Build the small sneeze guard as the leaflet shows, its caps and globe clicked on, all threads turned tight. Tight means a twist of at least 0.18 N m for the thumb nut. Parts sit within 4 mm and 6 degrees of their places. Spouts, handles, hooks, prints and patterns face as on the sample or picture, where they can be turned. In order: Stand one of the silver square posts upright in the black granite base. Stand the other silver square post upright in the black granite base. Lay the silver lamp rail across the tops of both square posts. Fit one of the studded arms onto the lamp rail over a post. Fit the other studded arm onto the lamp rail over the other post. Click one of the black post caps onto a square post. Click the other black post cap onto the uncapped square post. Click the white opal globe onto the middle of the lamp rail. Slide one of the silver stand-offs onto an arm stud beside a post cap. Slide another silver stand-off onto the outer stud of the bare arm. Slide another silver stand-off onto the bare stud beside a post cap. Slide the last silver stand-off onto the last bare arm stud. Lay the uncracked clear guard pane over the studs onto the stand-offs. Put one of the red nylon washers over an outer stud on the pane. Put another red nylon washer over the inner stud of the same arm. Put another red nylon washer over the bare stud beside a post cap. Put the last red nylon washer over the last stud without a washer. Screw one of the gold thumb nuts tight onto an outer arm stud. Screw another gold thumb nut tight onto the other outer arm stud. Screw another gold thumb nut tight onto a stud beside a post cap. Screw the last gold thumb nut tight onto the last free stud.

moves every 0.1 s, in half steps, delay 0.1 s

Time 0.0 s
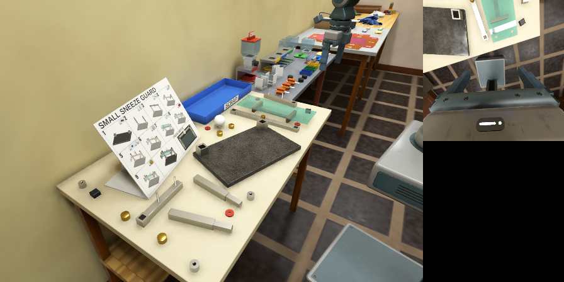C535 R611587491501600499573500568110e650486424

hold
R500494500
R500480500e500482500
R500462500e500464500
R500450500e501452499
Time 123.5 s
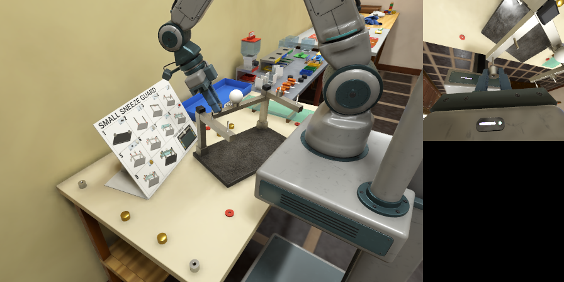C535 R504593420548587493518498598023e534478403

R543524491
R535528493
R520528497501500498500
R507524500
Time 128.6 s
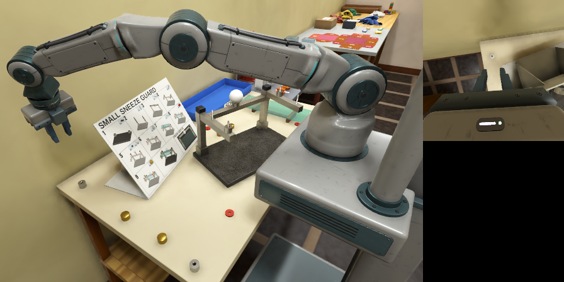C535 R389609404484595526562489577029e486536386

R495620507506510523500
R495618507504510522500
R494602513505508518500
R494582525504504512500
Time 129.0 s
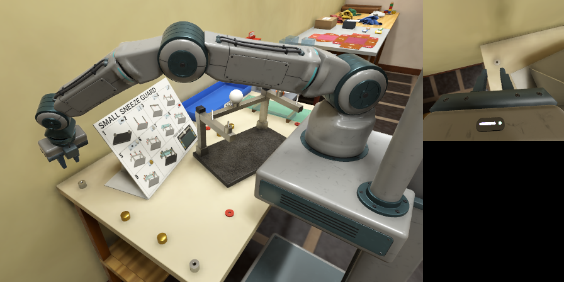C535 R387636405470590532570498572029e484545380

R490558535
R491538538
R493522527
R498510513500502500511
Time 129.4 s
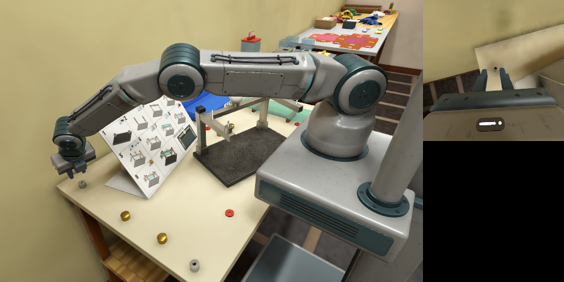C535 R386647412467588533570499571029e482553384

R498502503
hold
hold
hold
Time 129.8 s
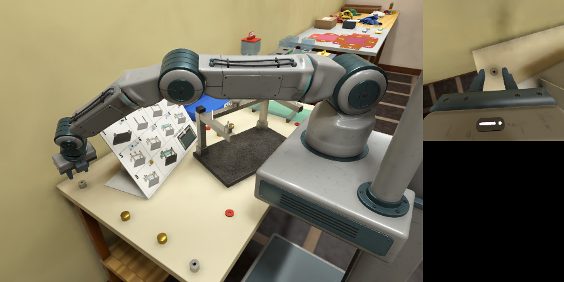C535 R385648413467588534571499571040e482555384

hold
R501516498
R501534498499498502500
R500544500
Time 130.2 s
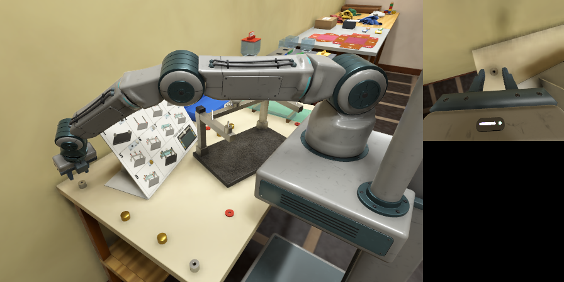C535 R385650412467588533571500571040e482555384

R499542502
R502540501
R500534500
R500520500
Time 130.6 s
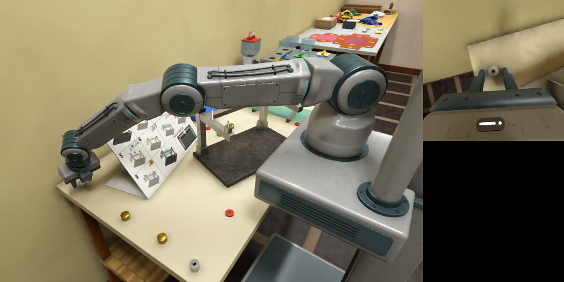C535 R385659412466588533570500571040e482564385

hold
hold
R500498500500500500461
hold
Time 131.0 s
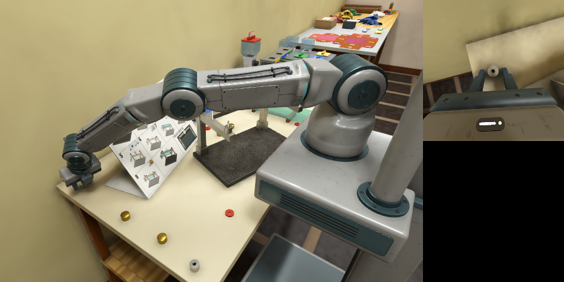C535 R385660412466588533570500571035e482565385

hold
hold
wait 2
R500472500
R501442498
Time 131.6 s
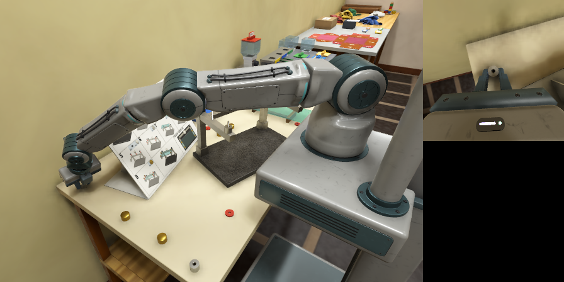C535 R385659413467588533570500571023e482564385

R502422490
R509426477
R512428465
R513424460
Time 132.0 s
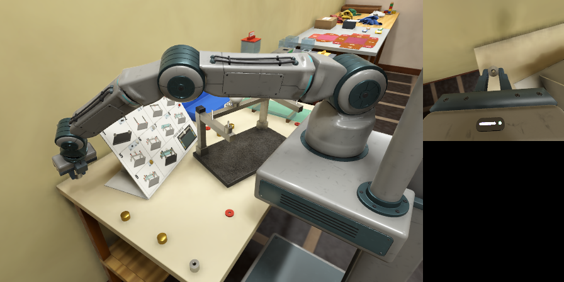C535 R386645409466588533570500571023e483552382

R508408474
R504392491
R502384501
R506384502500502500500
